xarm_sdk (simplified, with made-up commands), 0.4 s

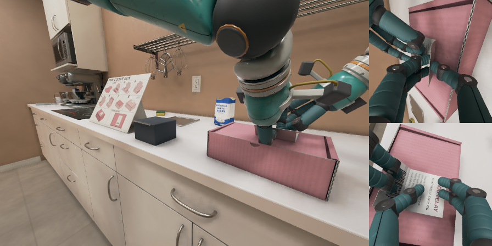R 585 14 1004, 14 67 -73, 98 2 20, 22, tips 0 -19 145, 12 20 147, -12 20 146. L 522 29 1010, 75 -17 -63, -62 13 -77, 0, tips 0 7 144, 12 -5 146, -12 -5 146. Base. Head 31 13. Camera 186 48 1088, 83 50 -22, 52 -86 0
right.set_servo_cartesian([585.4, 14.2, 1004.0, 164.7, -41.2, 101.2])
right.set_gripper_position(151)
right.move_thumb(0.0, -19.2, 145.0)
right.move_index(11.5, 20.2, 146.9)
right.move_middle(-11.5, 20.5, 146.3)
left.set_servo_cartesian([522.4, 29.3, 1009.6, -129.3, -0.7, -102.4])
left.set_gripper_position(0)
left.move_thumb(0.0, 7.4, 144.4)
left.move_index(11.5, -5.0, 146.3)
left.move_middle(-11.5, -5.3, 146.3)
base.move(0.0, 0.0, 0.0)
head.move(31.1, 13.1)

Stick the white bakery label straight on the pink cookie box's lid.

right.set_servo_cartesian([586.2, 13.3, 987.8, 165.4, -40.2, 100.6])
right.set_gripper_position(219)
right.move_thumb(0.0, -29.6, 148.0)
right.move_index(11.5, 20.6, 147.0)
right.move_middle(-11.5, 20.2, 147.2)
left.set_servo_cartesian([523.6, 28.9, 1008.5, -129.1, -0.7, -102.4])
left.move_thumb(0.0, -3.4, 139.1)
left.move_index(11.5, 3.4, 142.6)
left.move_middle(-11.5, 3.1, 142.5)
base.move(0.0, 0.1, 0.0)
